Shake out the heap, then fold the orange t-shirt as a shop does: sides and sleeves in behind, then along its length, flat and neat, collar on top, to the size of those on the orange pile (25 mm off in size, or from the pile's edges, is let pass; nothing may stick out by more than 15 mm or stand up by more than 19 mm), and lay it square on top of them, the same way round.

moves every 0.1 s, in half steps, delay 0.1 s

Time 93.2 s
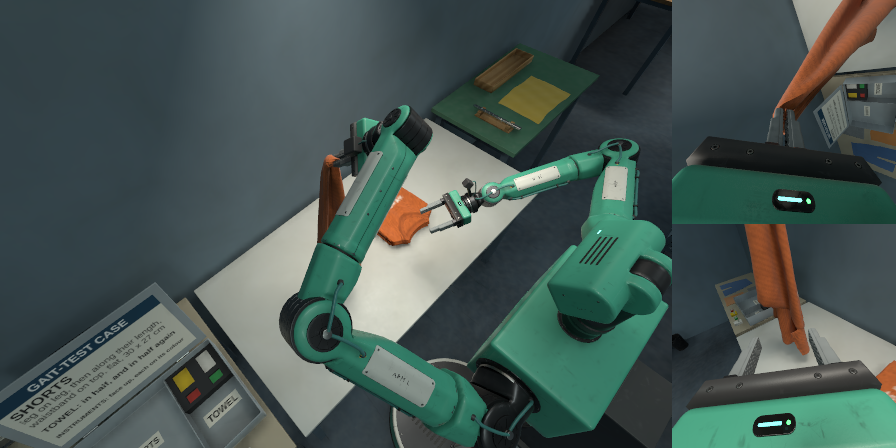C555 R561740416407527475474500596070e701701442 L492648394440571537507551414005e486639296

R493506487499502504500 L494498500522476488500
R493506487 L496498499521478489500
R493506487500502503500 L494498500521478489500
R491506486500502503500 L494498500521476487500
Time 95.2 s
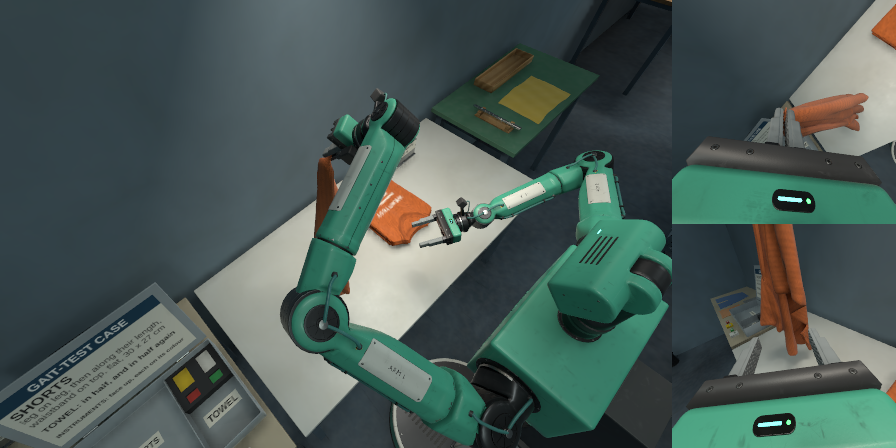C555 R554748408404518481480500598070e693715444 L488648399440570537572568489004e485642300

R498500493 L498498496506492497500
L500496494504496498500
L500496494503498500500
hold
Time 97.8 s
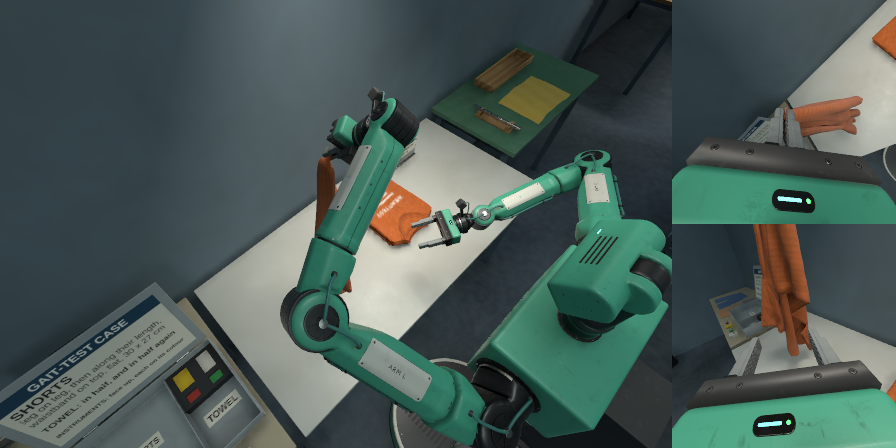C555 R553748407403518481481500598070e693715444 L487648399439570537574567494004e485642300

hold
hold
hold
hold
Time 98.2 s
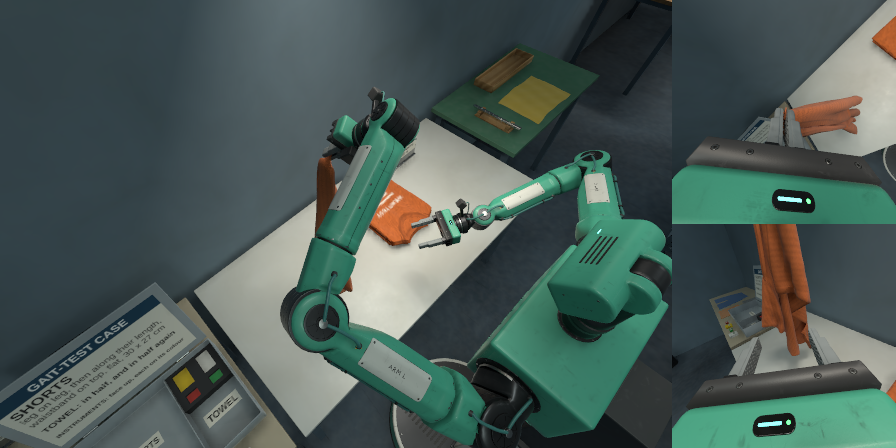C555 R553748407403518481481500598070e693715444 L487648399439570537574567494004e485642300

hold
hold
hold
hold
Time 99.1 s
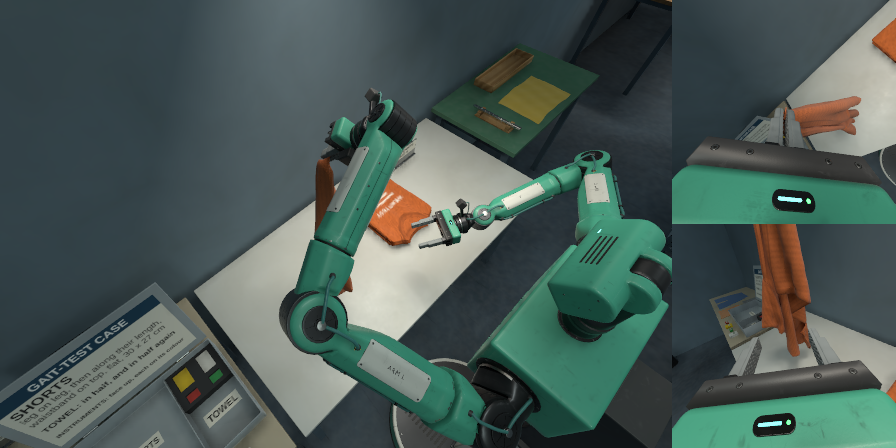C555 R554748408403518481481500598070e693715444 L486649398440570537575566497004e483644298

R504502501 L475520480510488495500
R507506504 L472526477511488494500
R510510504 L470530477513486493500
R509510505 L472536477514484491500
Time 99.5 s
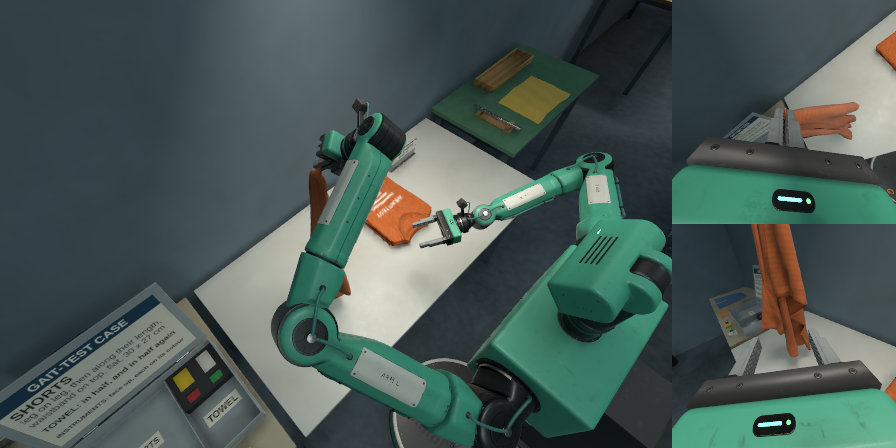C555 R555749409403518481481500598070e696717442 L480654394439570537578562509004e479648294

R512514508 L474542478514484491500
R514518511 L481548482515484492500e481528479
R519524512 L487554485515482492500e483528484
R523534516500500497500 L491566489514482491500e480536486
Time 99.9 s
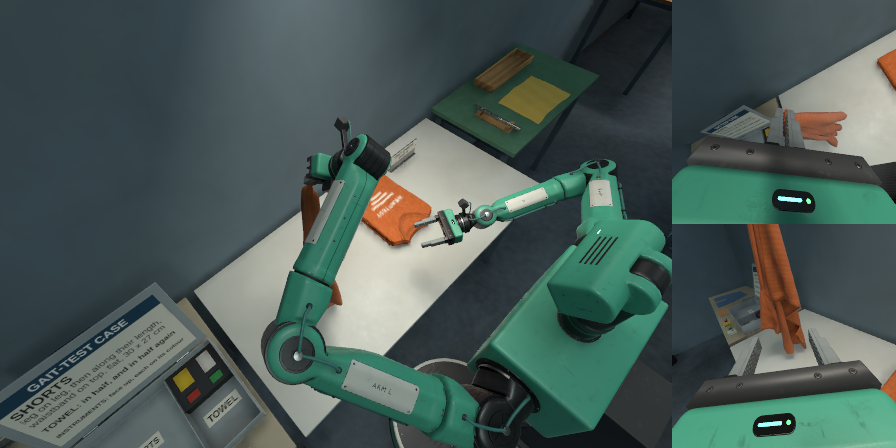C555 R557753412403518481481500598070e701724438 L475665391439570537579555525004e474655289

R526542519501500493500 L494576492514484491500
R526552522501500493500 L494584492514484491500
R528558523501500493500 L494586492514486491500
R530560523501500493500 L498578493513486493500
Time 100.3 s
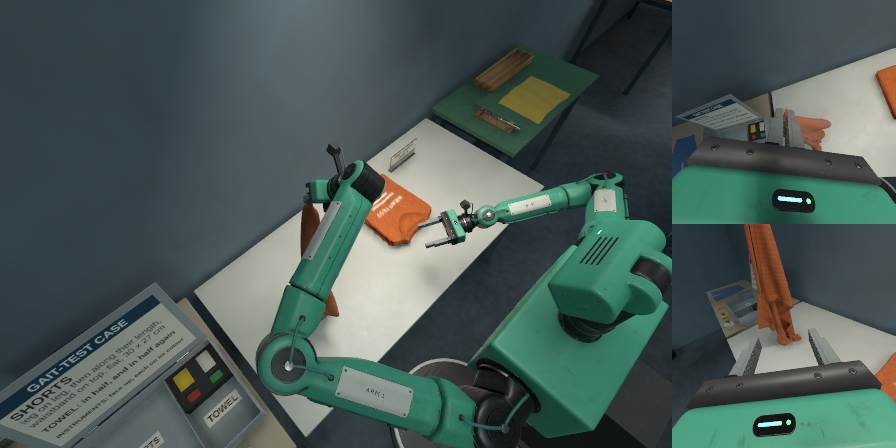C555 R563764417404522481481500598070e708732431 L473683390440571537579546540004e470665286

R529556522503500494500 L504568498511486494500
R527554520501500496500 L521558509508490494500
R529552522 L542552523506494497500
R526550522500500497500 L559546536504496498500e512508558
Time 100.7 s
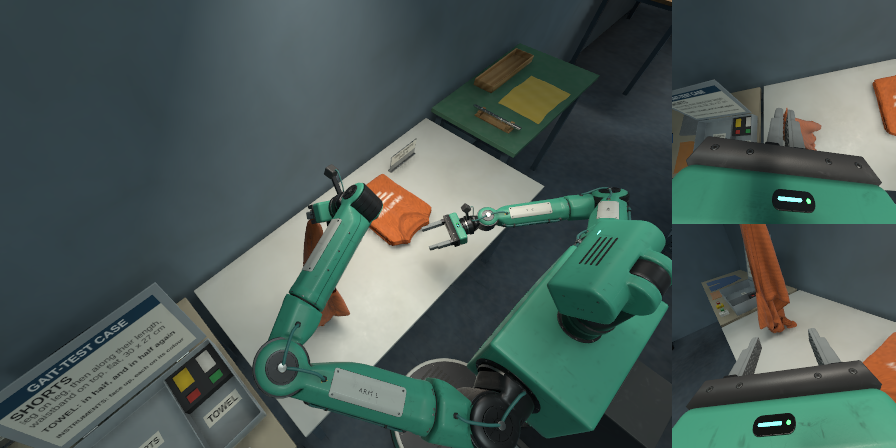C555 R569777422405526481481500598070e712740423 L476698391440571537577539550004e468671291

R525550520501500496500 L571542545503496497500
R523546516501500496500 L578536549504496498500
R520544514501500496480 L579532547504496498500
R516542512 L572526543
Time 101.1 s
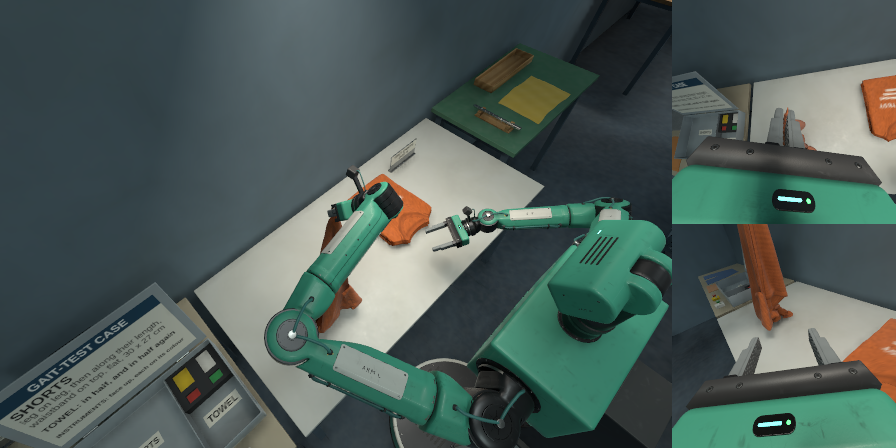C555 R574788427406529481481500598070e714745418 L492707402439570537576537554004e474673307

R514538508500500497500 L563520538503498497500
R511534505501500496500 L559518534
R509532505 L556514534
R509530505 L555512532
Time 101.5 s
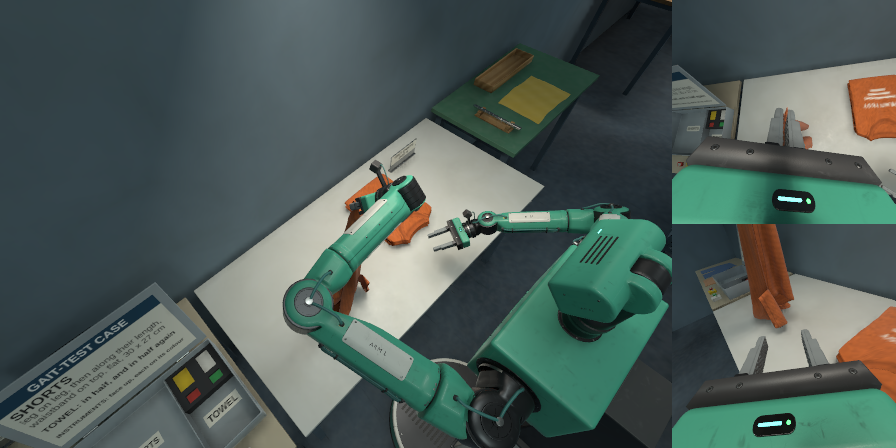C555 R577796430407531482480500598050e713749416 L506712411440571537576536555004e481674321

R510528504500502497500 L552510530
R509524503 L549508527e535500547
R504520501501500499500 L545506526e534500543
R503518500 L539504523e532502539
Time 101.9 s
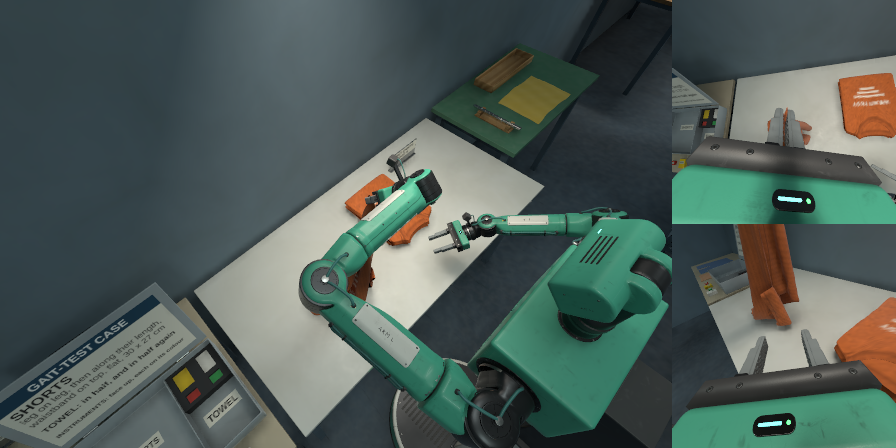C555 R579803431407532482481500598050e713751414 L517715419440571537575536555004e488674331

R503514500 L533502517
R503512500500500497500 L527500515
R501508499 L523500511
R500504497 L514498505
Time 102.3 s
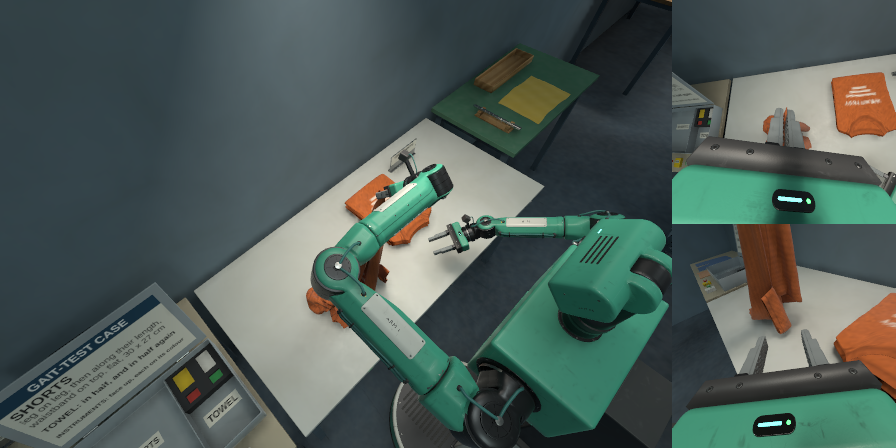C555 R579807432407533482481500598050e712753413 L524716423440571537576536555004e493675337

R500502497 L509498503
hold
L501498496
hold
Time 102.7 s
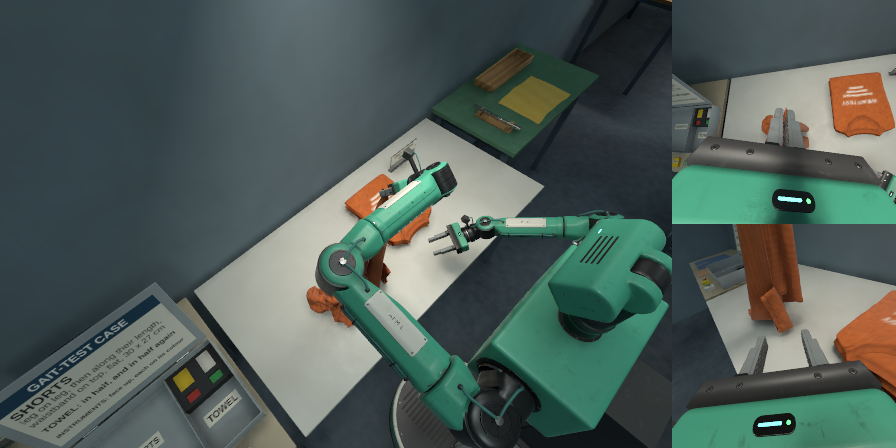C555 R579807432408534482481500598050e712753413 L525716425440571537576536555004e494675338

hold
hold
hold
hold
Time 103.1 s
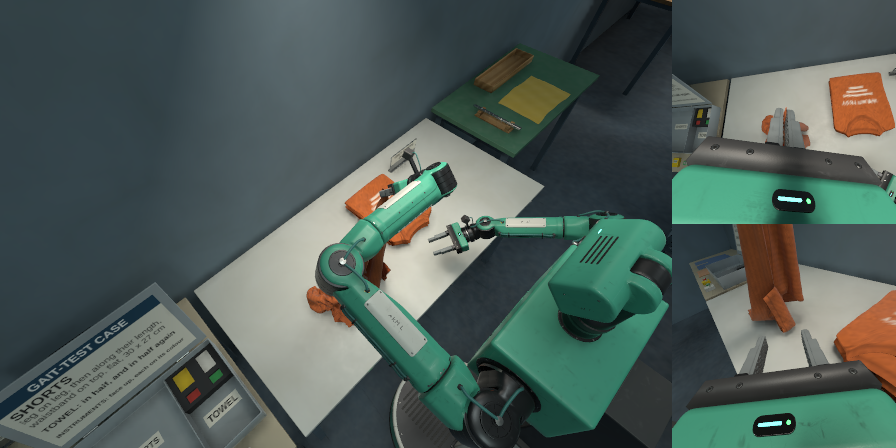C555 R579807432408534482481500598050e712753413 L526716425440571537576536555004e494675338

hold
hold
hold
hold
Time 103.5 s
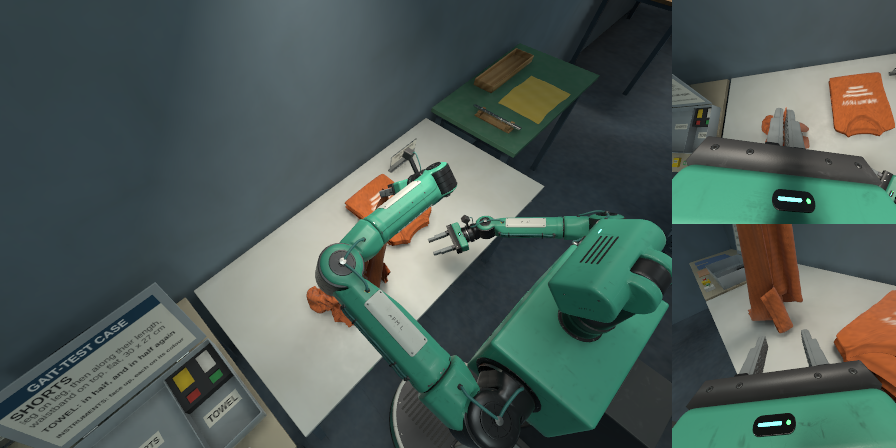C555 R579807432408534482481500598050e712753413 L526716425440571537576536555004e494675338

hold
hold
hold
hold
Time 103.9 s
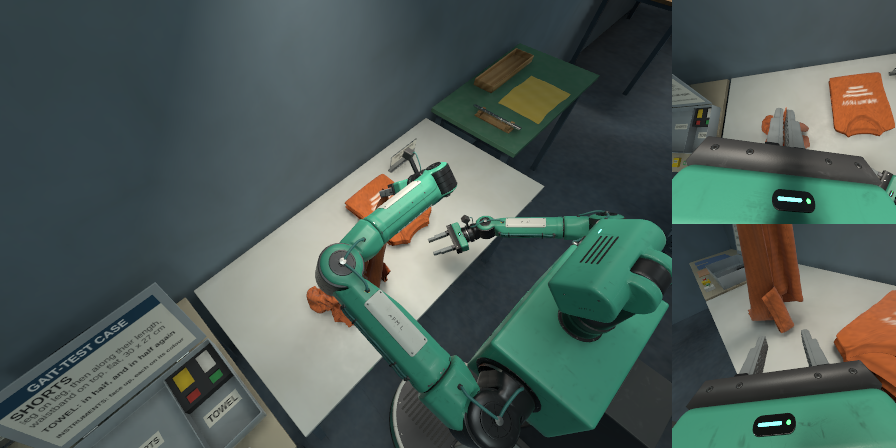C555 R579807432408534482481500598050e712753413 L526716425440571537576536555004e494675338

hold
R494498497500498500500
R490498499500494503500
R480498501500490503500
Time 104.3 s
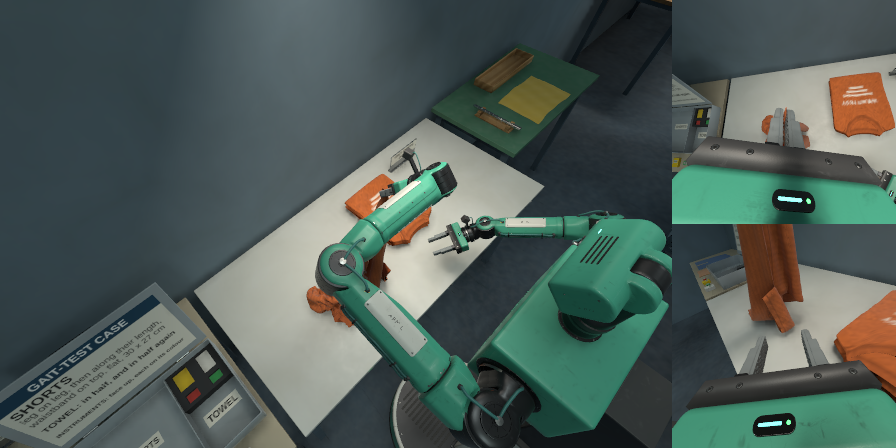C555 R579807432408533481480500598050e711754413 L526716425440571537576536555004e494675338

R472498501500486503500
R462498503499482504500
R456498503497480506500
R453500500497478506500e431526523
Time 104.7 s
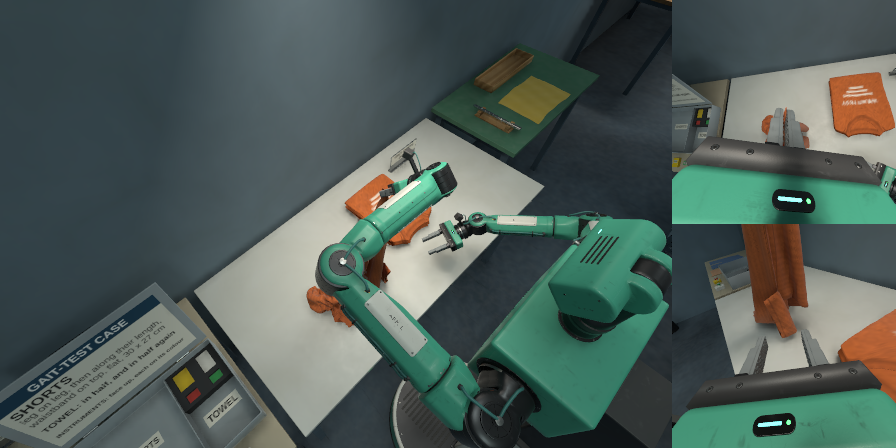C555 R571807433410530470468500595050e701760416 L526716425440571537576536555004e494675338

R450500497497476506490
R447498494499476504500
R446500493499478504500
R446500490499482504500
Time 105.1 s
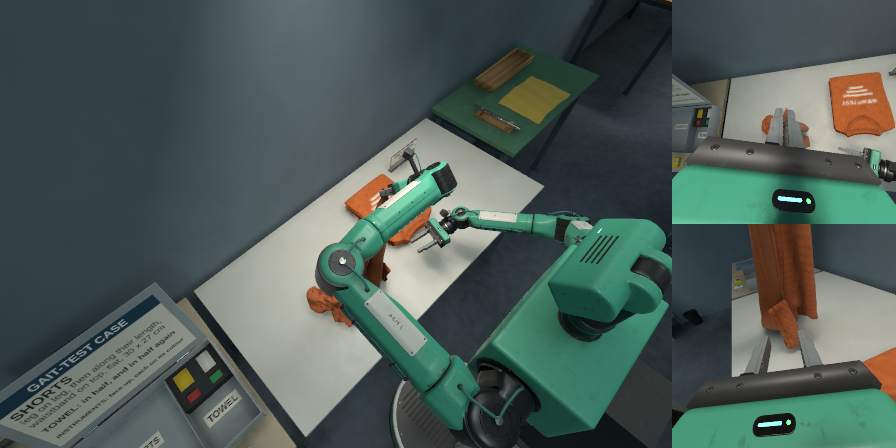C555 R560808433415525453452500588040e685765421 L526716425440571537576536555004e494675338

R449500487497482503500
R452498487499484501500
R456500486499486501500
R461500486499488501500
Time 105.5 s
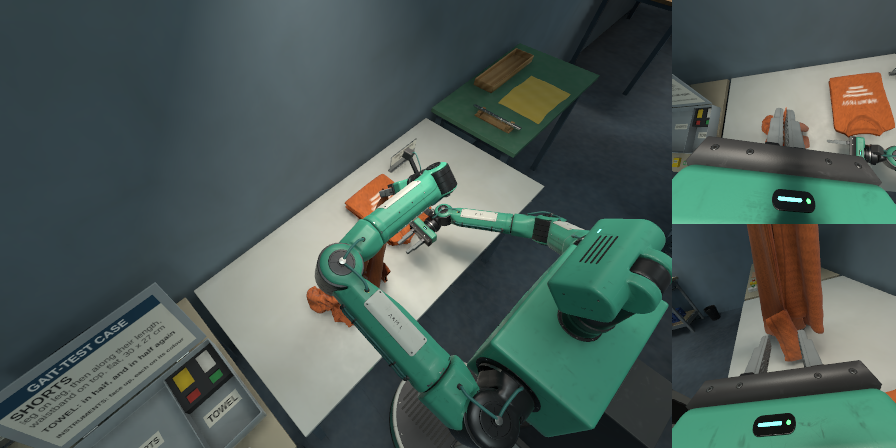C555 R549808431422523442440500580040e670768423 L525716425440571537576536555004e494675338

R467500485500490503500
R480500489500494503500
R488498492500496500500
hold
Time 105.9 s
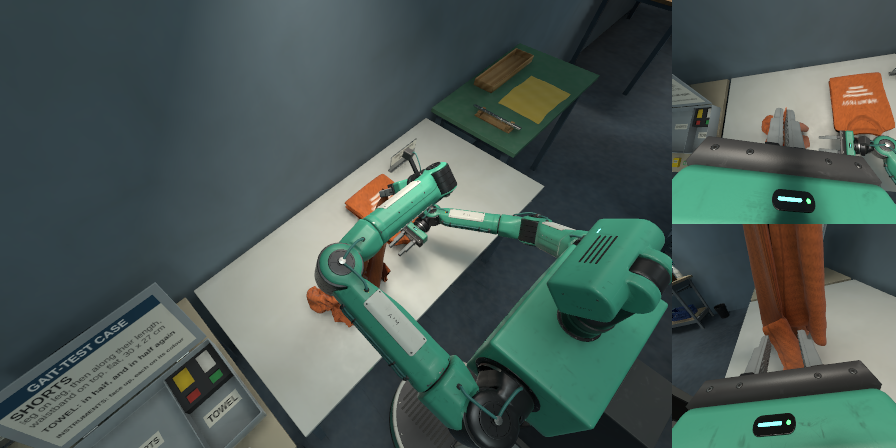C555 R542808429425521437435500576040e663769423 L525716425440571537576536555004e494675338

R498498496
hold
hold
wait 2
R496500502500500500512
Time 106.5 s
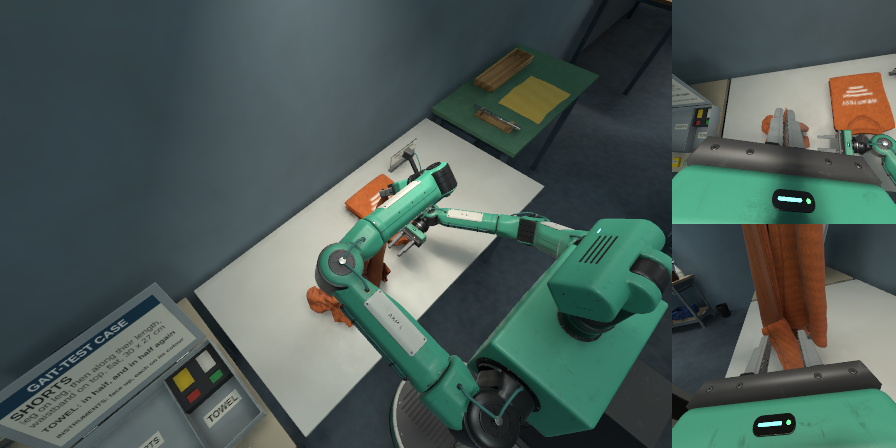C555 R542808429426521436435500576040e663769423 L526716425440571537576536555004e494675338

R490502507501500499500
R483506515503498497500
R477510519504498496500
R469514521505498494500
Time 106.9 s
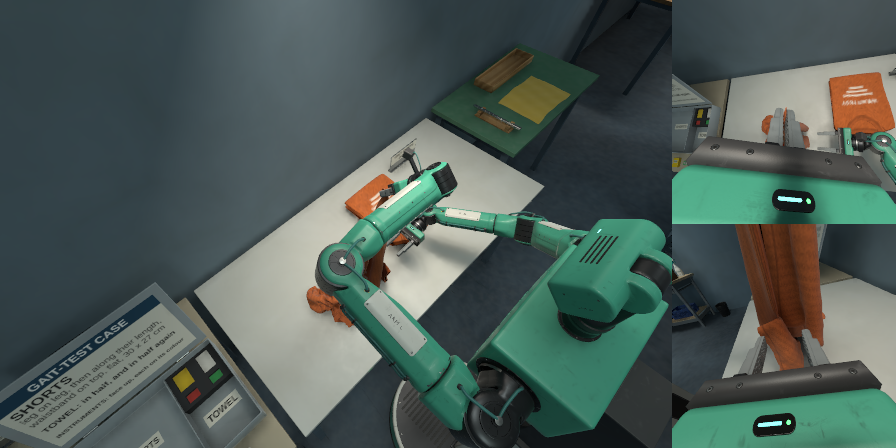C555 R539810432427523436434500575052e657768424 L526716425440571537576536555004e494675338

R467516521505498494500
R468518517505496494500
R469520509507496493500
R470520502507498493500
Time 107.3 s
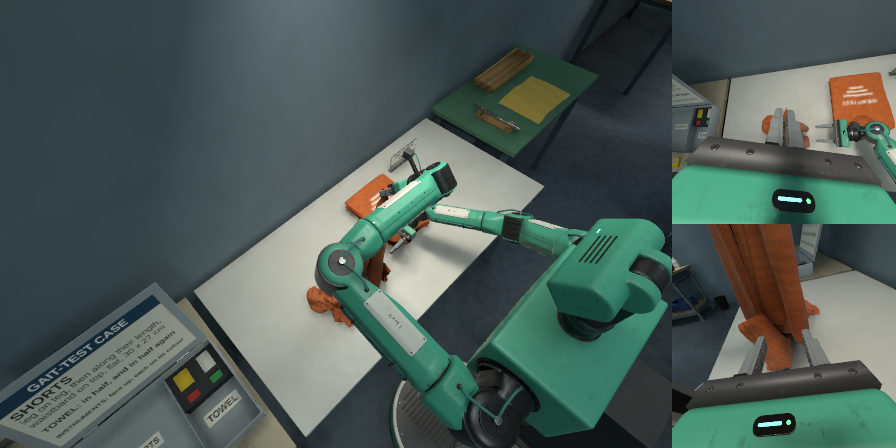C555 R532814437430528435432500574052e645767425 L525716425440571537576536555004e494675338

R470520494505500494500
R467520485507500496500
R467518480507500496500
R470516477504502496500
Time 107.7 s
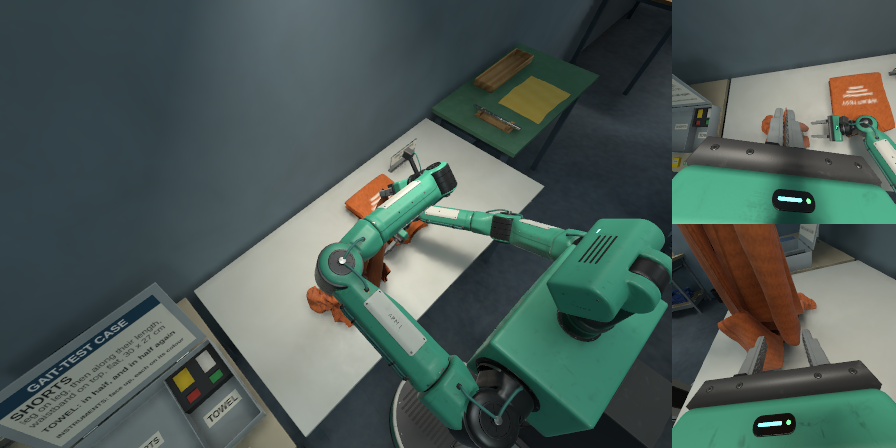C555 R525819435431534436432500573052e636766424 L526716425440571537576536555004e494675338

R472512477504502496500
R481508482
R488504486501500499500
hold
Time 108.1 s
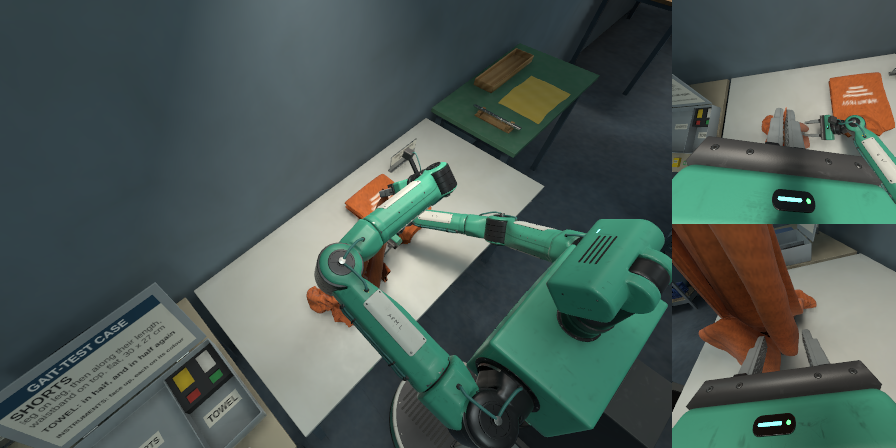C555 R519822431432537437432500574052e633767422 L525716425440571537576536555004e494675338

hold
hold
hold
R500498497500500500460
R500498497500500500460
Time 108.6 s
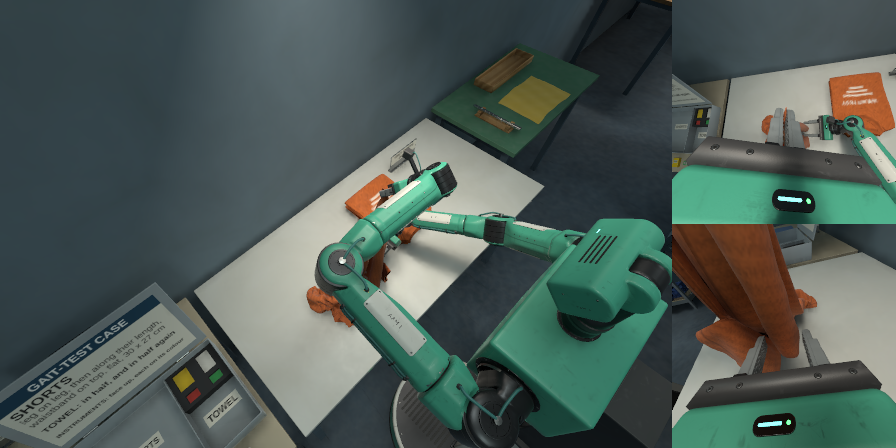C555 R519822431432537437432500573052e632767422 L526716425440571537576536555004e494675338

R498496496500500500460
R501496496500500500490
R501496496501500501495
hold
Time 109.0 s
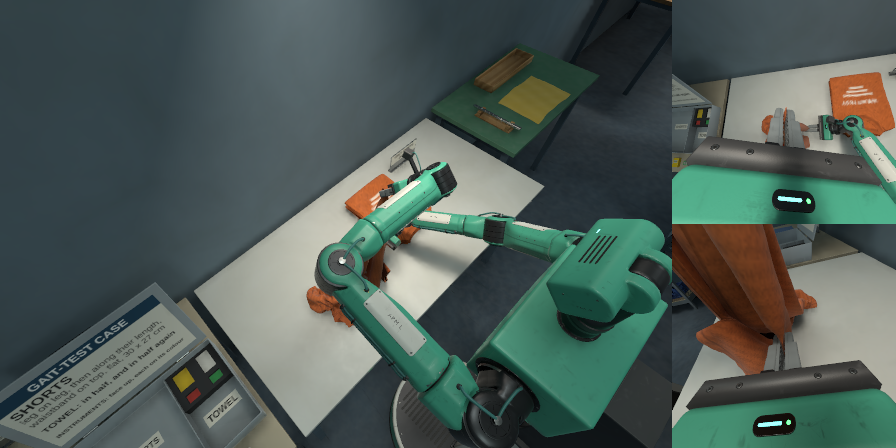C555 R519822431432537437432500573011e633767422 L525716425440571537576536555004e494675338

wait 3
R500498497
hold
hold
R503496497 L498500493
